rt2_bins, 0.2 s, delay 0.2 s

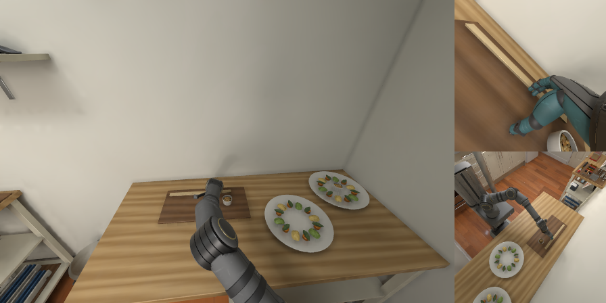R 637 190 21, 0 8 -100, 100 3 0, 72, tips 13 -3 104, 20 83 105, 5 81 106. Base. Camera 28 151 688, 85 -8 -52, -9 -100 0

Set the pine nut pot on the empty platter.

0 140 128 128 128 128 128 17 128 128 128 128 128 128 128 129 127 128 128 128
